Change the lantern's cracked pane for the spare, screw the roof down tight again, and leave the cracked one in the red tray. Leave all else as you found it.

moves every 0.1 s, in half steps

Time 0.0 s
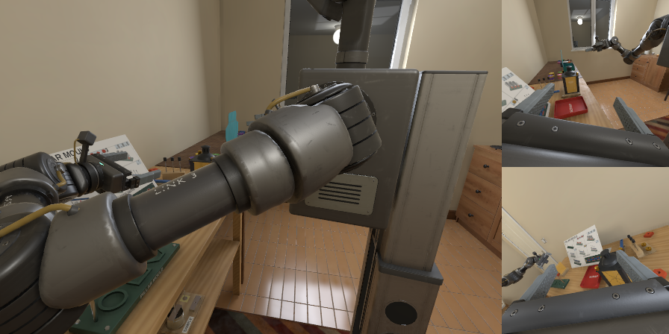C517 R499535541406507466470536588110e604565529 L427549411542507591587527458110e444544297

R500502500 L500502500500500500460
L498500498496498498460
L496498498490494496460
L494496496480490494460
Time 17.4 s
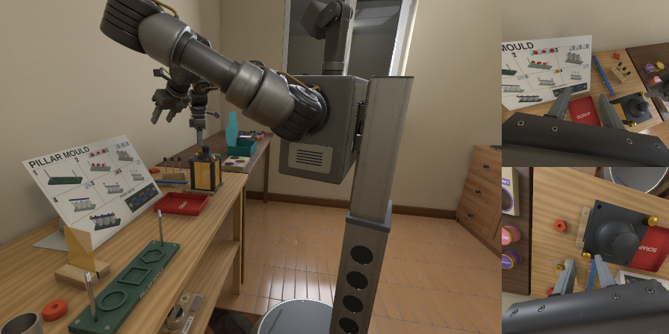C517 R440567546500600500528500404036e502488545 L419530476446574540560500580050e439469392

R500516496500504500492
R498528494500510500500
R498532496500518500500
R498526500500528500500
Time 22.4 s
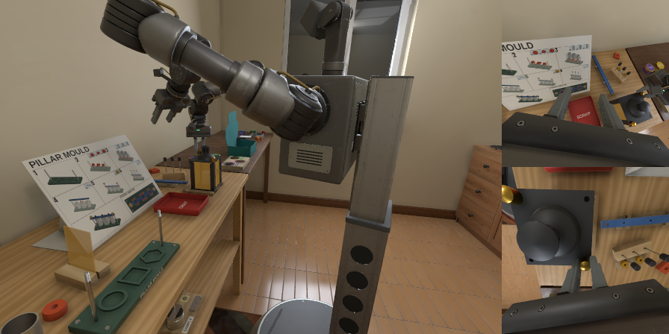C517 R439577545500600500400500490022e501488544 L419530476446574540560500580050e438469392

R500502500500540500500
R500500502500588500500
R502502502500612500500
R502502500500618500500
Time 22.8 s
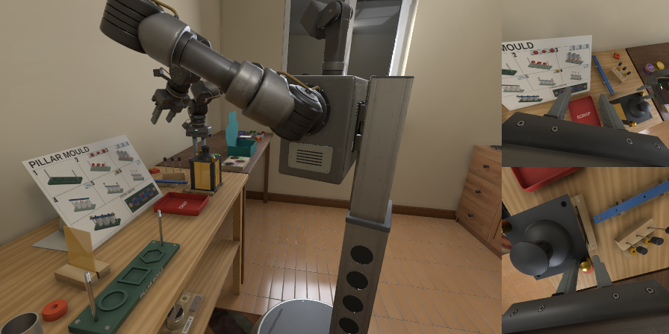C517 R439577545500600500407500538028e501491545 L419530476446574540560500580050e438469392

R500502500500618500500
R500502500500616500500
R500502500500616500500e500504502
R500502500500616500500
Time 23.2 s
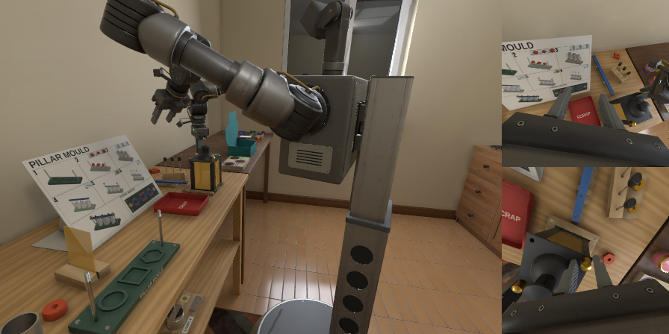C517 R439577545500600500466500594028e500495546 L419530476446574540560500580050e438469392

R502502500500616500500e502496502
R502504500500616500500e502492500
R500502502502618500500e502488498
R500500500500618500500e500492498
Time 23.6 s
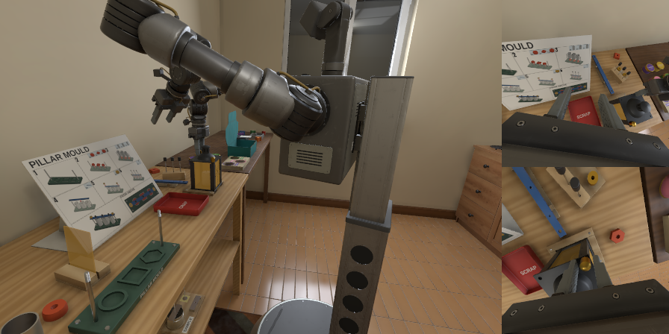C517 R439577545500600500545500589028e500495546 L419530476446574540560500580050e439469392

R500500500500618500500e500494498
R502502500500616500500e502496502
R500502500500616500500e502496502
R500502500500616500500e502494500
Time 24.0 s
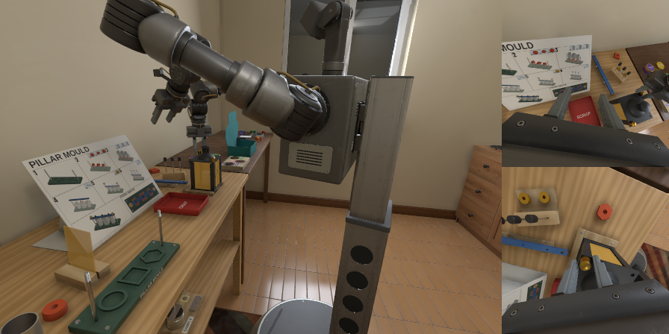C517 R439577545500600500597500526028e501495546 L419530476446574540560500580050e438469392

R500502500500616500500e500496498
R500502498500616500500e500496498
R500502500500618500500e500494498
R502502500500618500500e500492498
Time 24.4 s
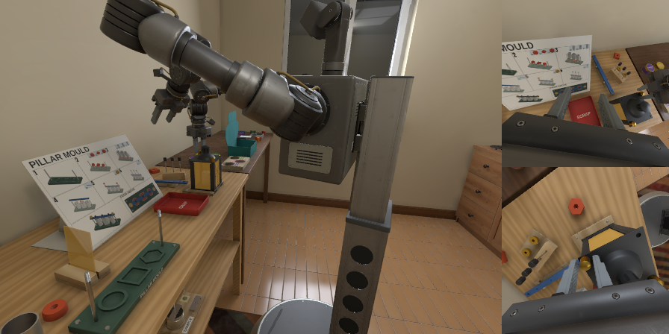C517 R439577545500600500585500447028e500495546 L419530476446574540560500580050e439469392

R502502500500618500500e500492498
R500502500500616500500
R500502500500616500500e500502500
R502502500500616500500e500492498
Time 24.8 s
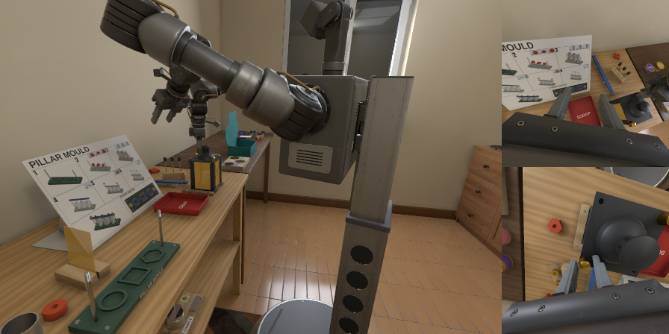C517 R439577545500600500517500402028e500496546 L419530476446574540560500580050e439469392

R502502500500616500500e502490500
R500502500500610500472
R500502500500572500500
R500502500500522500500
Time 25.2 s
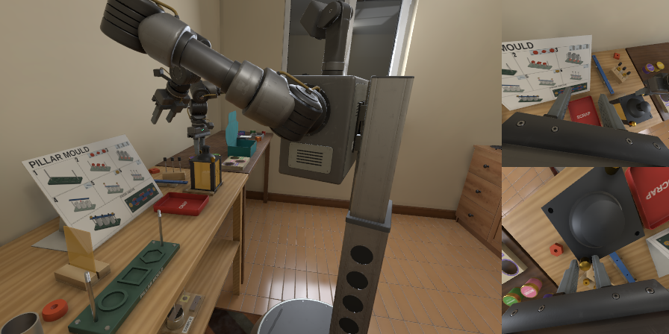C517 R439577545500600500449500414019e500497546 L420530476446574540560500580050e439469392

R500502500500460500500e504480500
R500502500500412500500
R500502500500388500500
R500502500500382500500
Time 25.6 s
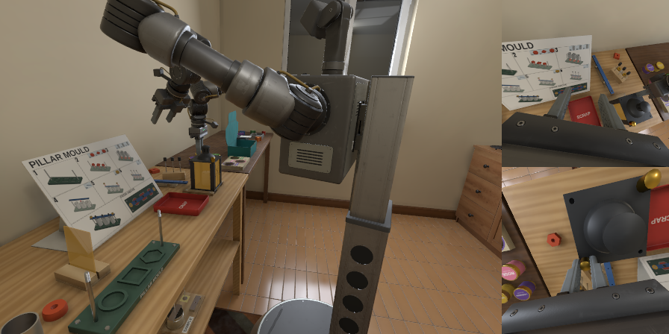C517 R439577545500600500495500400018e501493546 L420530476446574540560500580050e438469392

R500502500500382500500
R500502500500384500500e504486498
R500502500500384500500e502496500
R500502500500384500500e500498500
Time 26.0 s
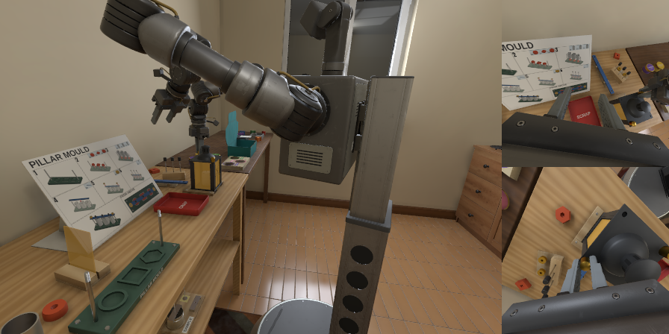C517 R439577545500600500570500429018e501491546 L419530476446574540560500580050e439469392

R500502500500384500500e500494498
R502502500500384500500e500494498
R502502500500384500500e500498500
R502502498500384500500
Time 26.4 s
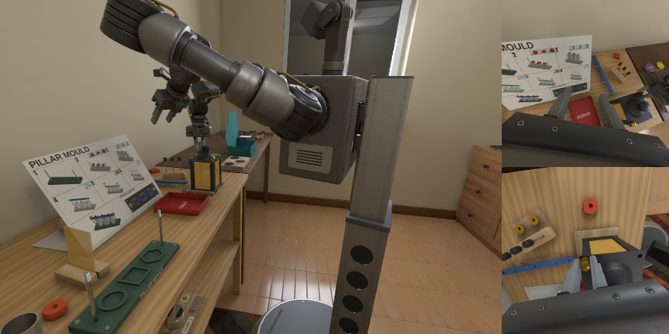C517 R439577545500600500600500504018e501491546 L419530476446574540560500580050e439469392

R502502498500384500500e500492496
R502502498500384500500e498502498
R502502498500384500500
R502502500500382500500e500494498
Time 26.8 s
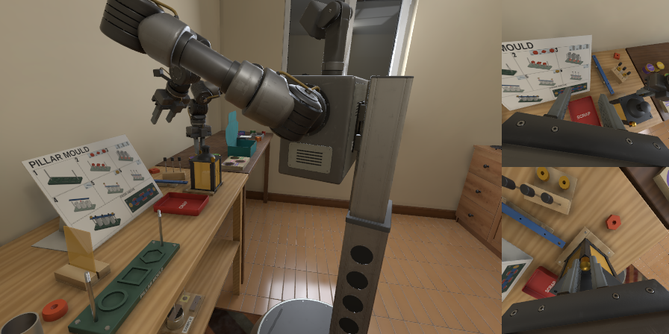C517 R439577545500600500573500569018e501491546 L419530476446574540560500580050e438469392

R502502500500382500500e500496498
R502502500500382500500e500500500
R502502500500382500500e498496496
R502502500500382500500e498496496
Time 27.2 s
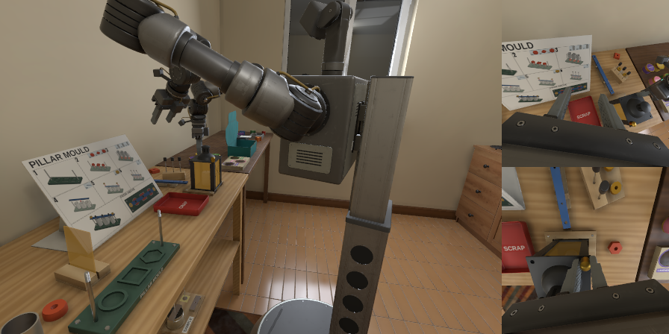C517 R439577545500600500498500600018e501491545 L419530476446574540560500580050e438469392

R502502500500382500500e500496498
R502502500500384500500e500496498
R502502500500384500500e500494498
R502502500500384500500e500490496
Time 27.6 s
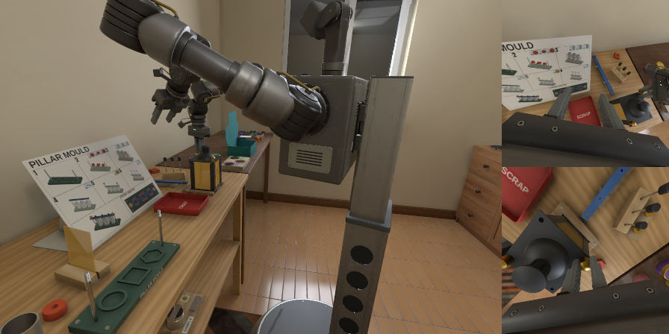C517 R439576545500600500418500558018e501491545 L419530476446574540560500580050e439469392

R500502500500382500500
R500502500500392500510
R502502500500428500500
R502502500500470500500
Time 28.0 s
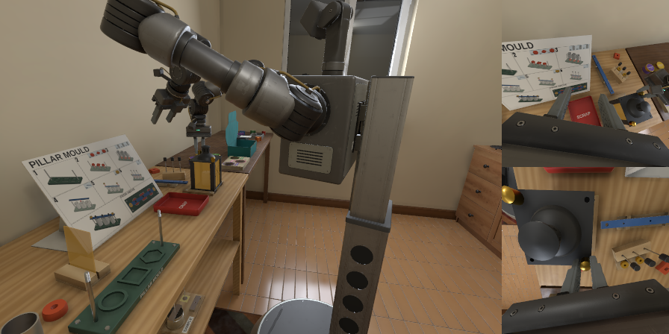C517 R440577545500600500400500490025e501488544 L420530476446574540560500580050e439469392

hold
hold
R500502500
hold
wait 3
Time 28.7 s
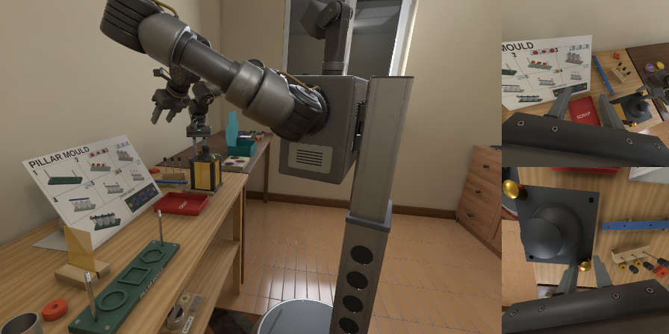C517 R439577545500600500401500488028e502487544 L419530476446574540560500580050e439469392

R500502500500546500500
R500502500500592500500
R500502500500614500500
R500502500500616500500
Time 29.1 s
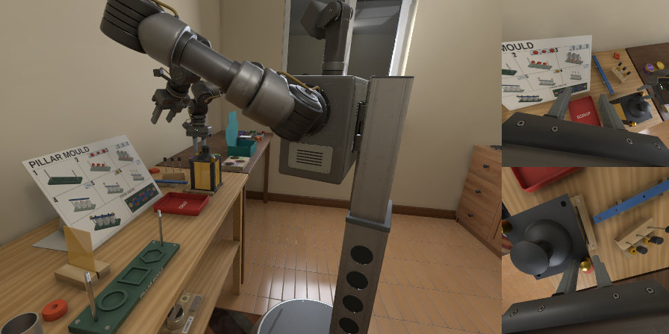C517 R439577545500600500407500538028e501491545 L419530476446574540560500580050e438469392

R500502500500616500500
R502502500500618500500
R502502500500616500500e498510502
R502502500500618500500e498500498
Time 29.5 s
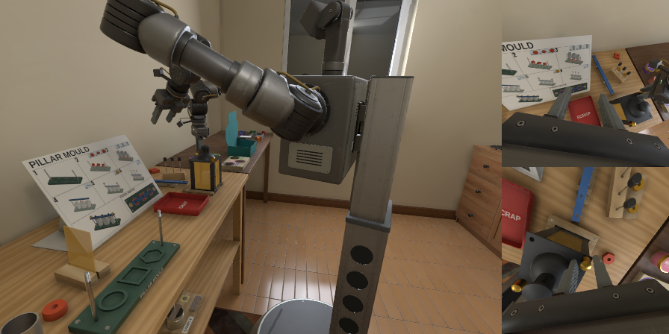C517 R440577545500600500465500594028e501495546 L419530476446574540560500580050e438469392

R500502500500618500500e500494498
R500502498500618500500e500494498
R500502500500616500500e500494498
R500502500500616500500e500496498
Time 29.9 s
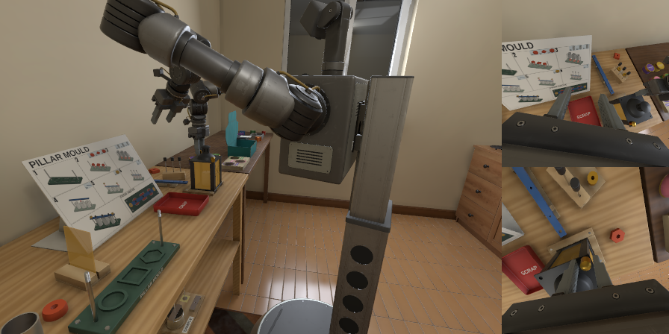C517 R439577545500600500546500589028e500495546 L419530476446574540560500580050e438469392

R500500500500616500500e500494498
R500500500500616500500e500494498
R500502500500618500500e500494498
R502504500500618500500e500496500
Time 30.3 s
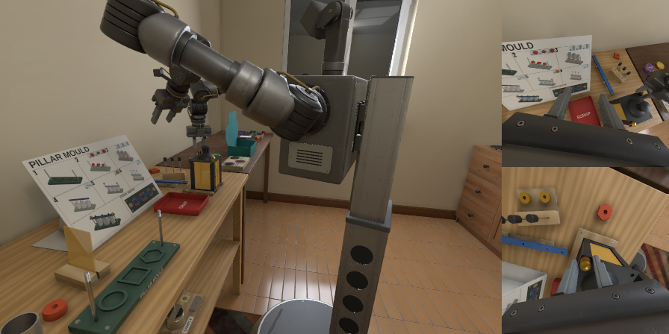C517 R439576545500600500593500536028e500495546 L419530476446574540560500580050e438469392

R502502500500618500500e500496500
R500502500500616500500e500494498
R500502500500616500500e500496498
R500500500500618500500e500494498
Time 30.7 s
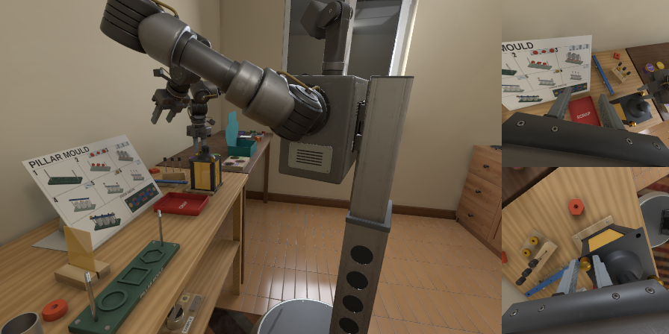C517 R439577545500600500585500447028e500495546 L419530476446574540560500580050e438469392

R502502500500618500500e500498500
R502502500500618500500e500494498
R502502500500616500500e500494498
R500502500500616500500e500496498
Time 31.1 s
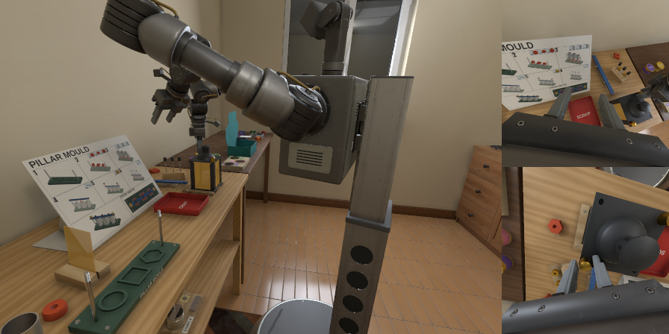C517 R439577545500600500517500401028e501495546 L419530476446574540560500580050e439469392

R500502500500616500500e500496498
R500502500500610500472
R500502500500572500500
R500502500500522500500
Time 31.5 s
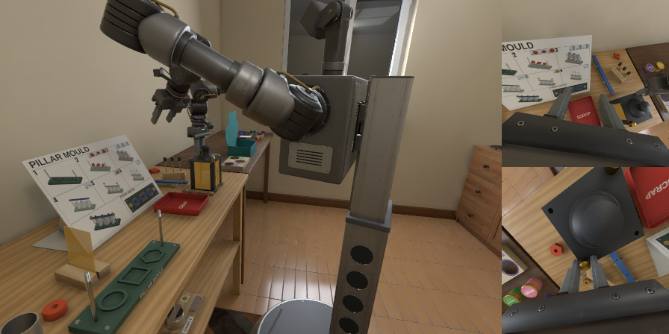C517 R439576545500600500452500412020e500496546 L419530476446574540560500580050e438469392

R500502500500460500500e504478498
R500502500500412500500
R500502500500388500500
R500502500500382500500
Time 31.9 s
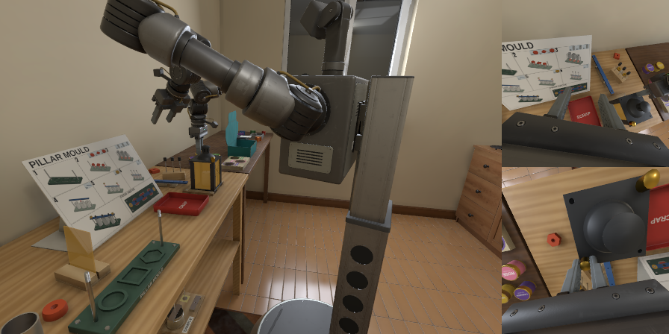C517 R439576545500600500495500400018e501493546 L420530476446574540560500580050e438469392

R502502500500382500500e504480498
R502502500500384500500e502488498
R502502500500384500500e500494498
R500502500500384500500e500498498
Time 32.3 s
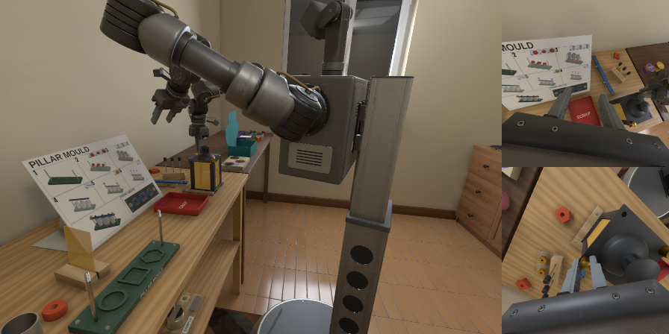C517 R439576545500600500571500429018e501491546 L419530476446574540560500580050e439469392

R500502500500384500500e500496498
R502502500500384500500e498498498
R502502500500384500500
R502502500500384500500e500494498
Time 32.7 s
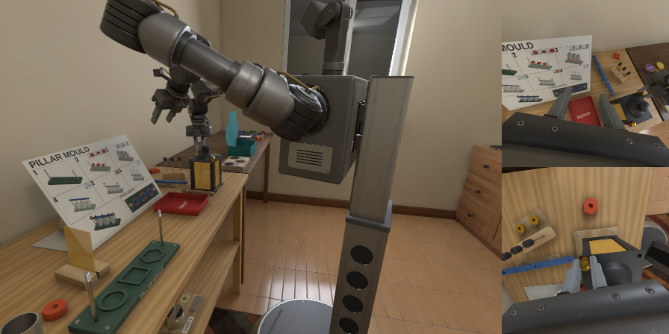C517 R439576545500600500600500504018e501490546 L419530476446574540560500580050e438469392

R502502500500384500500e500498498
R502502500500382500500e500496498
R502502500500382500500e500496498
R502502500500384500500e500496498
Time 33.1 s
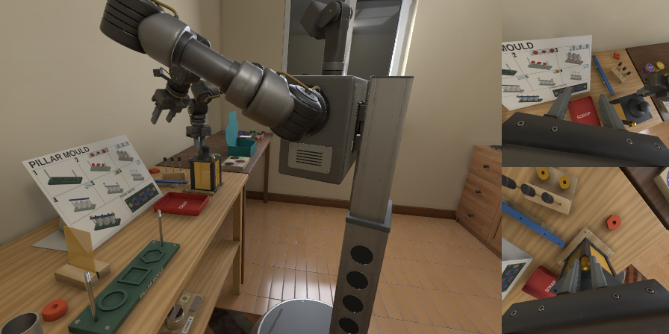C517 R439576545500600500565500576018e501491545 L419530476446574540560500580050e439469392

R502502500500384500500e500496498
R502502500500382500500e500494498
R502502500500382500500e500494498
R502502500500382500500e498500498
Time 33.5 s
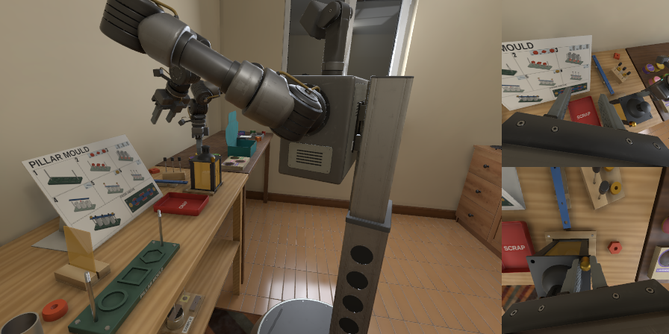C517 R439576545500600500487500599018e501490545 L419530476446574540560500580050e438469392

R502502500500382500500
R502502500500384500500e500494498
R502502500500384500500e500496498
R500502500500384500500e502492498
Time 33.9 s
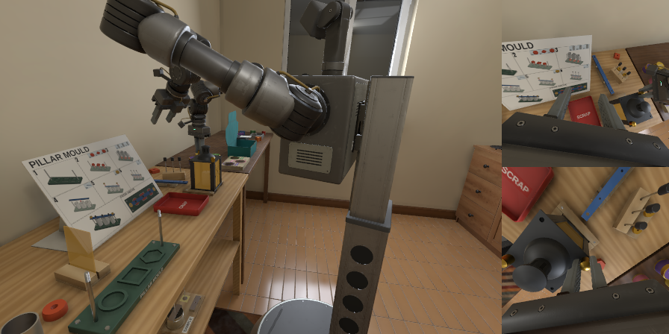C517 R439576545500600500418500558018e501491545 L419530476446574540560500580050e438469392

R500502500500384500500
R500502500500390500510
R500502500500428500500
R500502500500470500500
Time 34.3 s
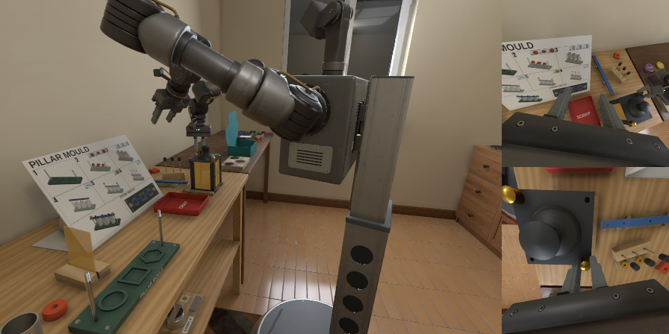C517 R439576545500600500401500490023e502487544 L420530476446574540560500580050e439469392

hold
R502502500500500500500
hold
hold
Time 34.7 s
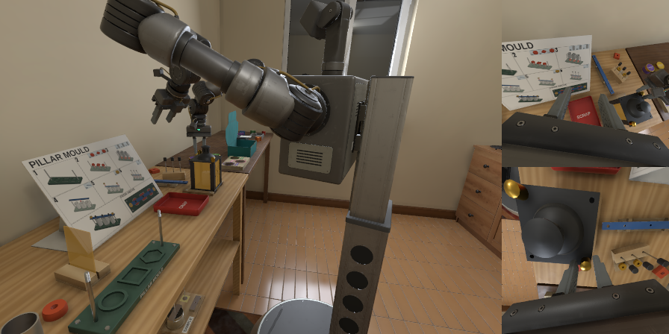C517 R440576545500600500401500487028e502487544 L419530476446574540560500580050e439469392

hold
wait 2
R500502500500546500500
R500502500500592500500
R500502500500616500500
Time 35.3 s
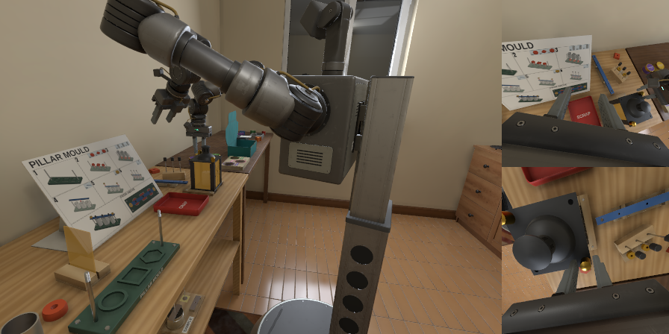C517 R439576545500600500404500528028e501489545 L419530476446574540560500580050e439469392

R500502500500616500500
R500504500500616500500
R500502500500616500500
R502502500500616500500
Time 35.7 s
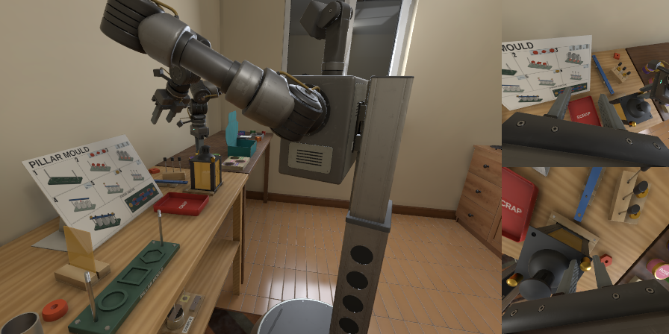C517 R439576545500600500456500590028e500494546 L419530476446574540560500580050e438469392

R502502500500618500500e500502502
R500502500500616500500e500494498
R500500498500616500500e500490496
R500502498500618500500e500494498
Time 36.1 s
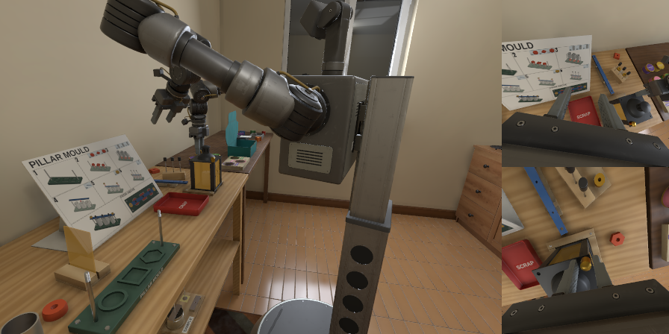C517 R439576545500600499536500593028e500495546 L419530476446574540560500580050e438469392

R502502500500616500500e502492502
R500502502500616500500e500494498
R500502502500618500500e500496498
R500502500500616500500e500496498
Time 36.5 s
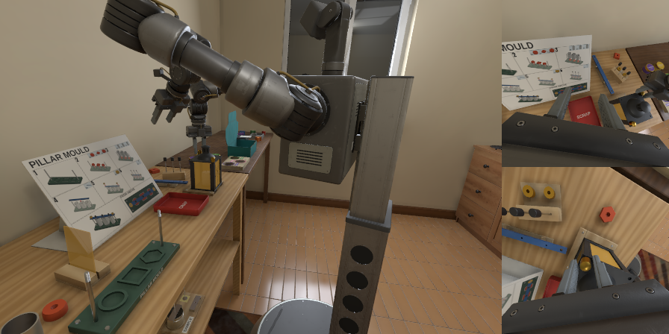C517 R439576545500600500589500545028e500495546 L419530476446574540560500580050e439469392

R502502498500616500500e500496500
R502502500500616500500e500496500
R500502500500616500500e500494498
R500502500500618500500e500490496
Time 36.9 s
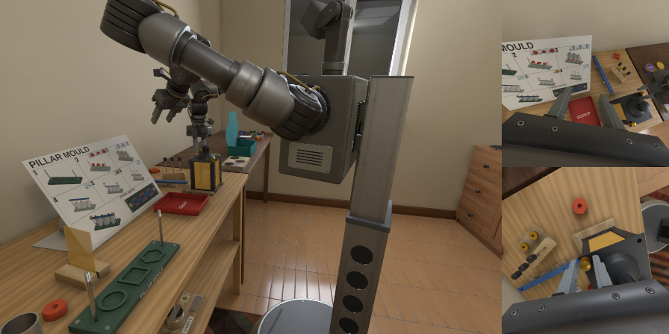C517 R439576545500600500590500456028e501495546 L419530476446574540560500580050e438469392

R500502500500618500500
R502502500500616500500e500494498
R502502500500616500500
R500500500500618500500e500492496
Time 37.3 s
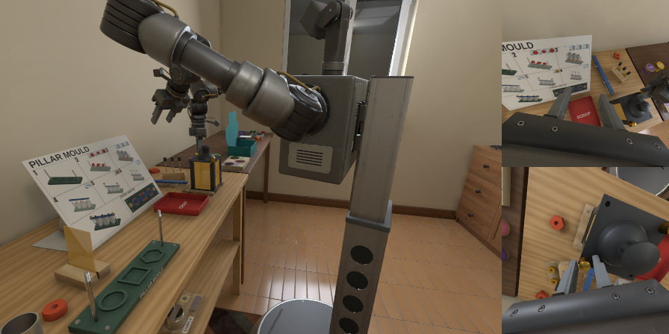C517 R439576545500600500527500404028e500495546 L419530476446574540560500580050e439469392

R500502500500616500500e500492496
R502502500500616500500e500492498
R502502500500610500472
R500502500500572500500e500498498
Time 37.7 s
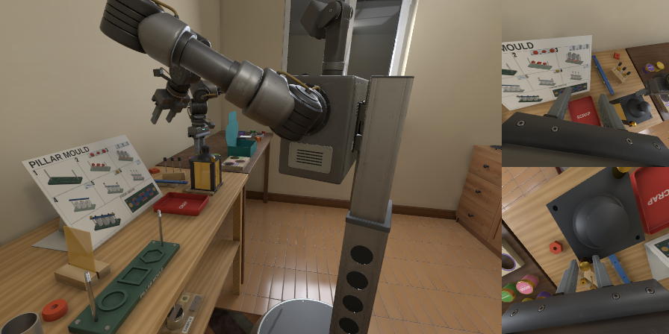C517 R439576545500600500452500412027e500496546 L419530476446574540560500580050e438469392

R500502500500524500500
R500502500500462500500
R500502500500414500500
R500502500500390500500
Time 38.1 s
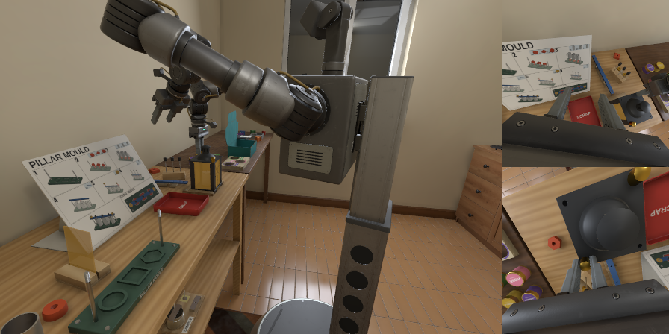C517 R439576545500600500484500401018e501494546 L420530476446574540560500580050e439469392

R500502500500386500500
R500502500500386500500
R500502500500386500500e502488498
R500502500500386500500e500498500
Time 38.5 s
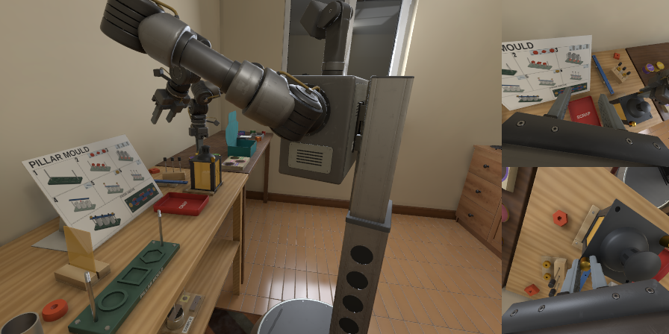C517 R439576545500600500560500420018e501490545 L419530476446574540560500580050e439469392

R500500500500386500500e500498500
R500500500500384500500
R500500500500386500500e502494500
R500500500500388500500e500500500
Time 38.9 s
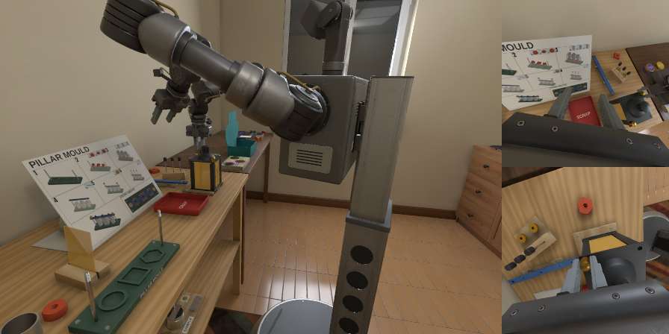C517 R439576545500600500599500488018e501490545 L419530476446574540560500580050e439469392

R500500500500388500500
R500500500500384500500e500496498
R500500500500384500500
R500500500500384500500e500496498
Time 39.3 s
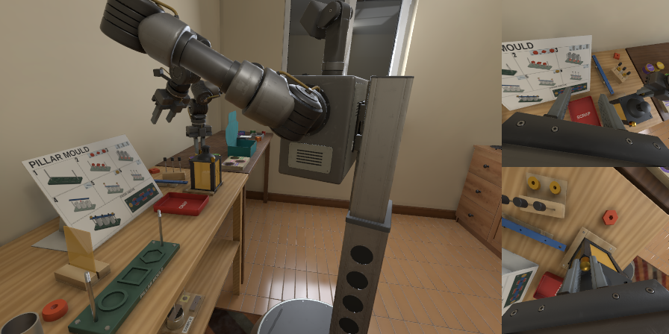C517 R439576545500600500583500556018e501490545 L419530476446574540560500580050e439469392

R502500500500386500500e500496498
R502500500500388500500e500498500
R502500500500386500500e500494498
R502500500500384500500e500494498
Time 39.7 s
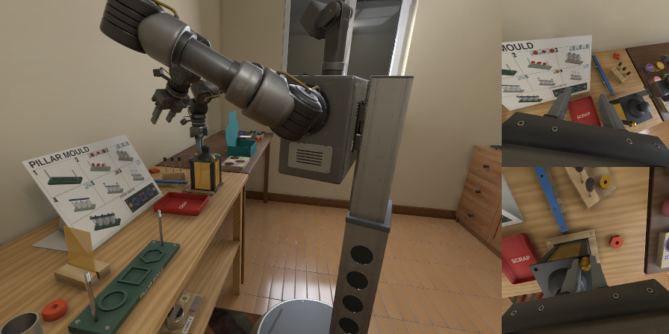C517 R439576545500600500506500600018e501491545 L419530476446574540560500580050e439469392

R500502498500386500500e502494498
R500502500500388500500e500494496
R500502500500386500500e500496498
R500500500500386500500e502494500
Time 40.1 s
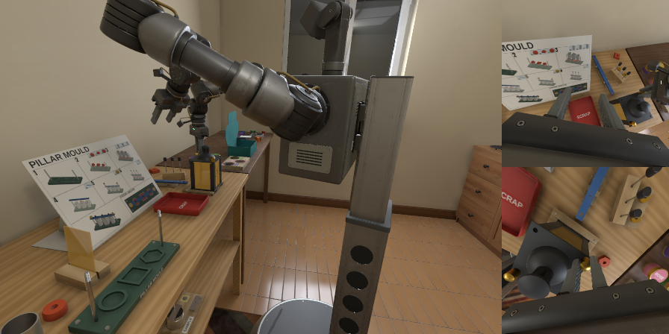C517 R439576545500600500432500574018e501490545 L419530476446574540560500580050e439469392

R502502500500386500500e502494500
R502502500500384500500e500494498
R500500500500394500500
R500498500500432500500
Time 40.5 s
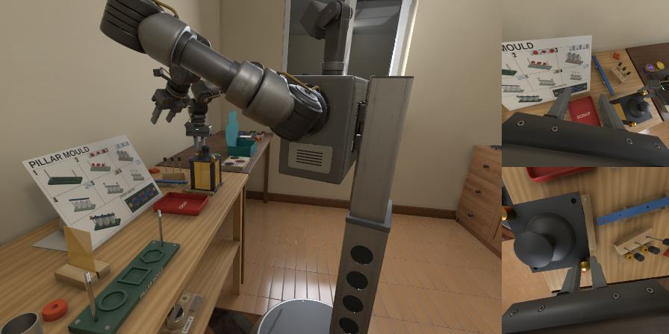C517 R439576545500600500400500506018e501490545 L419530476446574540560500580050e439469392

R500494500500472500500
hold
hold
R502502500
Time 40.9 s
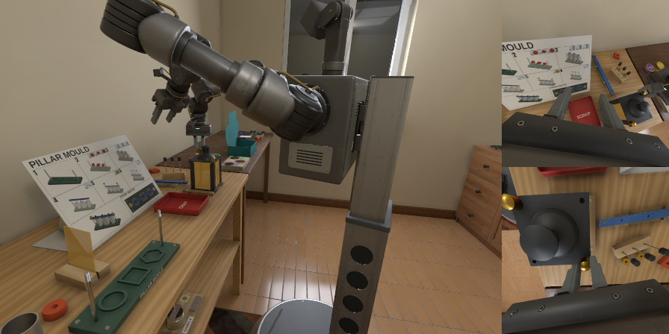C517 R439575545500600500400500501018e501488544 L419530476446574540560500580050e439469392

hold
hold
R504484502500502500500 L510512510494504498486e506486512
R508470504500506500500 L522522522488510496500e512474528
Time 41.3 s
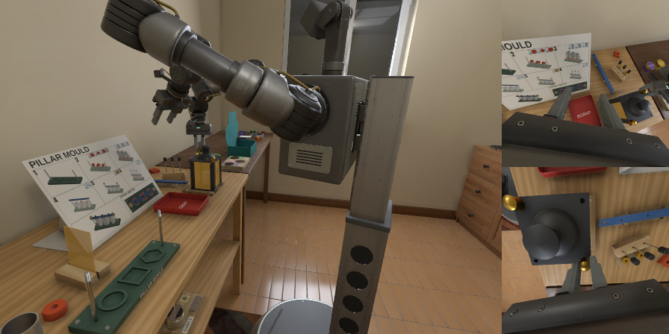C517 R440573545500600500400500502018e502487545 L420531478448576539562501579049e439469393

R528468516500516500500 L536532536482518492500e522462548
R548480528500526500500 L544540544476522490500e520470562
R558488538500532500500 L548546550474524488500e514486574
R560498538498536500500 L550548552474524488500
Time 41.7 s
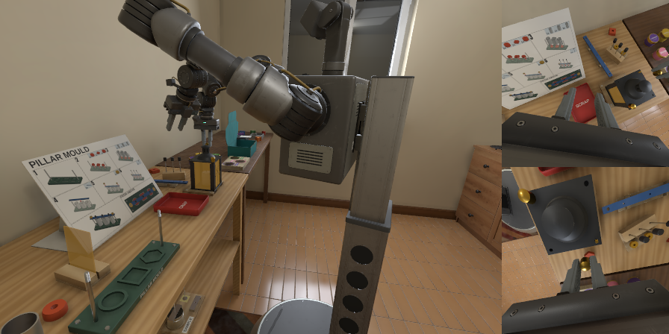C517 R449569551500600501402500520018e508482554 L429539487459585533573509567036e442464406

R554514532498538498500 L548548550474524488500
R546526526500538498500 L550550548474526486500
R540540522500536500500 L550548548476526486500
R538550522500536500500 L550548548476526486500
